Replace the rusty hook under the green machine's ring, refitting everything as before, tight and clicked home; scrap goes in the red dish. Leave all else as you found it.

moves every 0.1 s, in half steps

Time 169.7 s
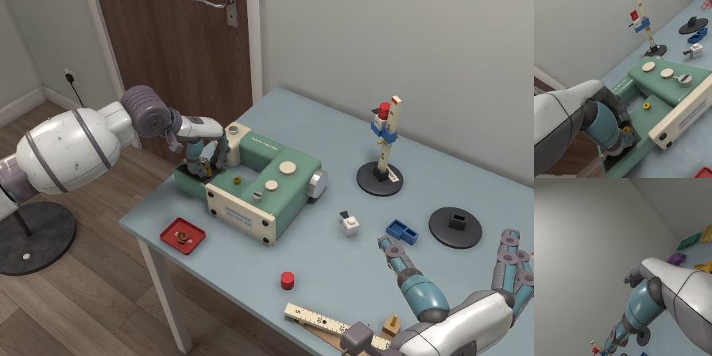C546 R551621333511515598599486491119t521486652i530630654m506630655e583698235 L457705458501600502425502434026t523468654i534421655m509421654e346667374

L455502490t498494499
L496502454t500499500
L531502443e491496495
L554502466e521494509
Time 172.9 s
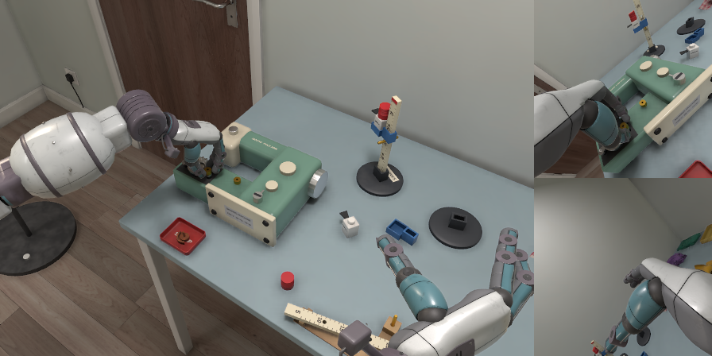C546 R550621333511515598599486491119t521486652i530630654m506630655e583698235 L457706454502600502425502434012t521459653i534427655m509427655e343667373

Lt500501500i500506500m500505500
Li500506500m500500499
Lt500494498i499503498m500503498
Lt502482495i498506497m499508496
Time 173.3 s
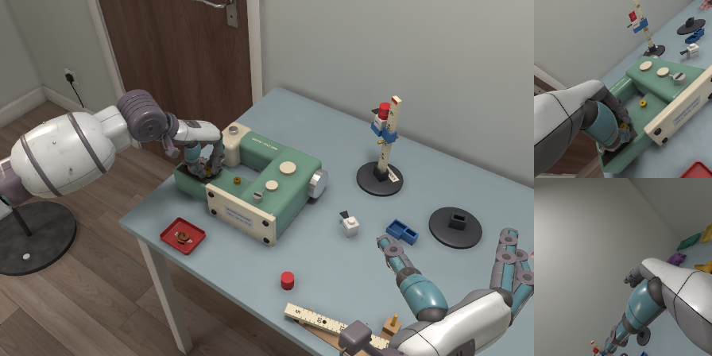C546 R551621333511515598599486491119t521486652i530630654m506630655e583698235 L458706454501600502425502434009t521459653i534431655m509428654e343667373

Lt503474491i498510495m499512495
Lt502480494i498508497m499509496
hold
Li498508497
Lt501480493i498509497m499510496
Lt502477492i498510496m499511495
Lt502475490i498512495m499512494
Lt502474490m500512494
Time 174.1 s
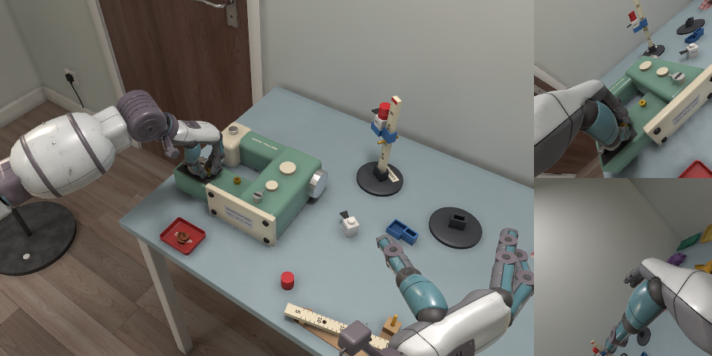C546 R550621333511515598599486491119t521486652i530630654m506630655e583698235 L458706454501600502425502434005t522456653i534432654m508429654e343667373

L500500503500502500500
L500500503500508500500t502474490
L502498501500516500500
L502500501500522500500
